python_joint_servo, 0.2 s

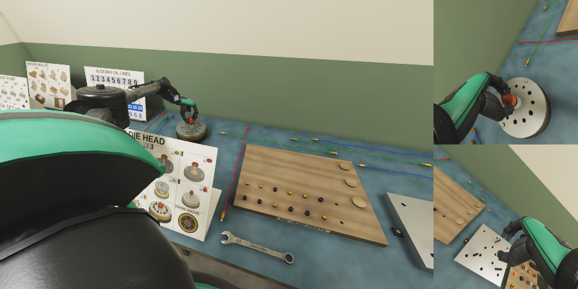R joints 70 47 -40 75 73 -81 -12, 601 -301 308, 1 0 -100, 87 50 1, 31, tips 15 23 124, 24 70 125, 6 70 125, -10 40 66, -21 39 60. L joints 70 70 -82 38 125 -52 -55, 489 655 106, -1 1 -100, -99 15 1, 26, tips 15 -26 124, 24 -68 125, 6 -68 125, -10 -43 56, -22 -42 50. Torso joints 371. Base. Head 43 40. Camera 71 59 557, 54 52 -66, 69 -73 -2
right.servo_j([1.230, 0.822, -0.706, 1.317, 1.282, -1.412, -0.218])
right.gripper.move(0.031)
right.move_thumb(0.015, 0.023, 0.124)
right.move_index(0.024, 0.070, 0.125)
right.move_middle(0.006, 0.070, 0.125)
right.move_ring(-0.010, 0.040, 0.066)
right.move_little(-0.021, 0.039, 0.060)
left.servo_j([1.227, 1.223, -1.434, 0.670, 2.177, -0.903, -0.957])
left.gripper.move(0.026)
left.move_thumb(0.015, -0.026, 0.124)
left.move_index(0.024, -0.068, 0.125)
left.move_middle(0.006, -0.068, 0.125)
left.move_ring(-0.010, -0.043, 0.056)
left.move_little(-0.022, -0.042, 0.050)
torso.move(0.371)
base.move(0.000, 0.000, 0.000)
head.move(0.758, 0.705)

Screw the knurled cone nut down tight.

right.servo_j([1.229, 0.822, -0.705, 1.317, 1.282, -1.412, -0.219])
left.servo_j([1.229, 1.223, -1.435, 0.674, 2.174, -0.902, -0.952])
left.gripper.move(0.028)
left.move_index(0.024, -0.069, 0.125)
left.move_middle(0.005, -0.069, 0.125)
